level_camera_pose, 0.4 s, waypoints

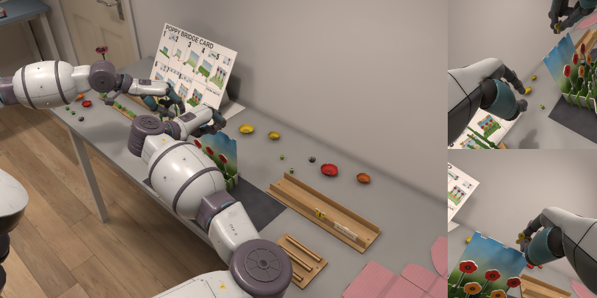R -59 722 938, 44 83 35, 66 -56 50, 0, tips 28 78 139, 30 95 156, 9 55 93. L -212 771 1121, 37 93 7, -91 38 -16, 0, tips 24 -60 149, 30 -96 155, 8 -54 93. Base. Camera 922, -3 64 77, 100 4 0
R485681485544583535566444550000t500500500i500500500m500500500 L447693530537593507409538484000t500500500i500500500m500500500 B500500500

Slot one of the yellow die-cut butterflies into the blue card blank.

R473682499545581536564442550001t502507495i500494500m500500499 Lt500499500
